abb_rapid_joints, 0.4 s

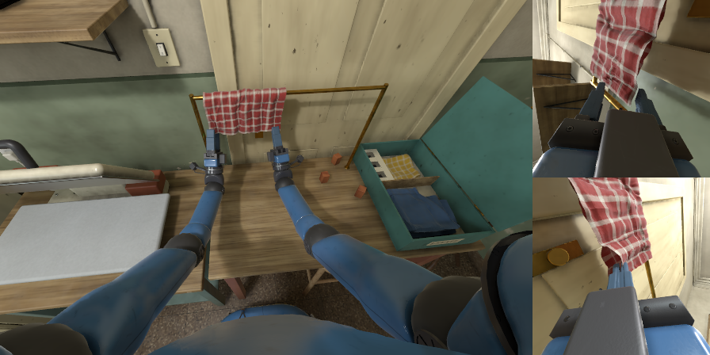R joints -10 30 42 0 66 -90, 723 -103 310, 66 12 74, -73 -13 67, 2. L joints -7 31 39 0 68 -90, 729 131 309, 66 -9 75, 74 -10 -66, 57. Torso joints 711. Base. Head -6 53. Camera 105 -7 829, 60 -6 -79, -10 -100 0
T_ROB_R: MoveAbsJ [-9.9,30.0,41.7,-0.1,66.3,-90.0], vmax, fine, tool0;
T_ROB_R: g_MoveTo 1.8;
T_ROB_L: MoveAbsJ [-7.3,31.2,39.4,-0.3,67.8,-89.5], vmax, fine, tool0;
T_ROB_L: g_MoveTo 56.5;
Set_torso [711.0];
Set_base [0.0,0.0,0.0];
Set_head [-5.7,52.6];

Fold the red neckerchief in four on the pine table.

T_ROB_R: g_MoveTo 0.0;
T_ROB_L: MoveAbsJ [-7.3,32.3,38.6,-0.3,67.5,-89.5], vmax, fine, tool0;
Set_base [0.0,-0.2,0.0];
